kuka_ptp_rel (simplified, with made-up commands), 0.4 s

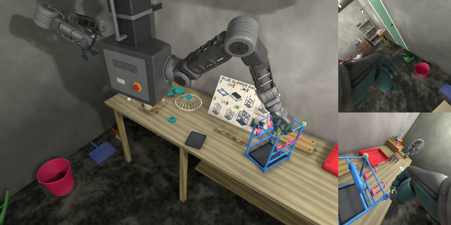R joints 16 140 -72 126 54 -35 122, 185 -687 328, 0 0 -100, 7 -100 0, 10, tips 14 35 124, 24 58 125, 6 61 125, -10 43 56. L joints 43 144 -54 140 108 -101 166, 113 522 453, -1 1 -100, 95 -30 -1, 26, tips 15 -26 124, 24 -68 126, 6 -67 125, -10 -40 66. Torso joints 515. Base. Camera -733 -682 1078, 64 44 -63, 55 -84 -3

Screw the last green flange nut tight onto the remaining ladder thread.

R: PTP_REL {A1 0.26, A2 -1.39, A3 -0.52, A4 -0.74, A5 -1.26, A6 -0.39, A7 0.69}
R: GRIP(0.0)
L: PTP_REL {A1 -0.01, A2 -0.02, A3 0.00, A4 0.03, A5 0.01, A6 0.02, A7 0.05}
L: GRIP(26.8)
